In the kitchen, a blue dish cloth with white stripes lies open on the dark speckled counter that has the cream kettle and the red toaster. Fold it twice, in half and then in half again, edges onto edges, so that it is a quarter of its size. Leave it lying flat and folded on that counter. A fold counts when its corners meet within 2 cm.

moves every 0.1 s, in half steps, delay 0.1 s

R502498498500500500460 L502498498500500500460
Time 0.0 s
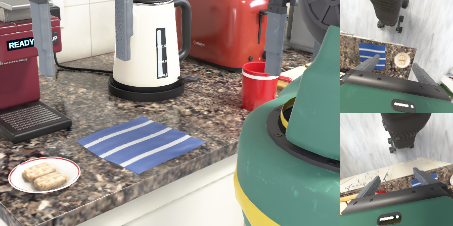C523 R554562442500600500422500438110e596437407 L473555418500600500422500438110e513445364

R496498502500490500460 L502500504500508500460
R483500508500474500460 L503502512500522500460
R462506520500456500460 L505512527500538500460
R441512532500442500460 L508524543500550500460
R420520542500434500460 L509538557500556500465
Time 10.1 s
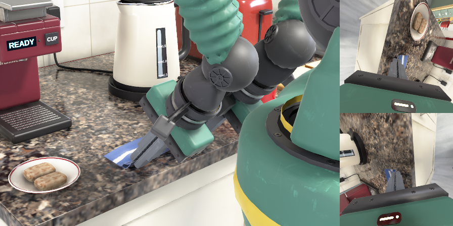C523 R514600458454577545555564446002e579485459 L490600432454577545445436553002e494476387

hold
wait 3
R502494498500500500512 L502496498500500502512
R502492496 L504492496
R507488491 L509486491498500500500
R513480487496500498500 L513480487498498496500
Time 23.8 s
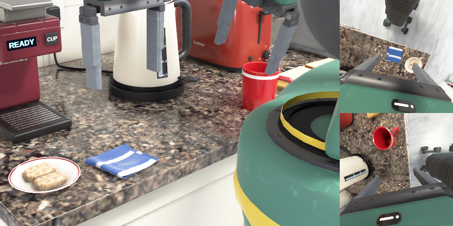C523 R537567472482597518569526433110e608451442 L485564432500600500430500428110e487460362

hold
hold
hold
hold
hold
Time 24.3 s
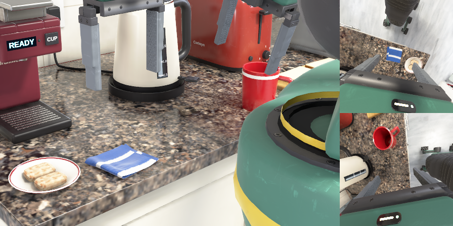C523 R537567472482597518569526433110e608451442 L485564432500600500430500428110e487460362

done
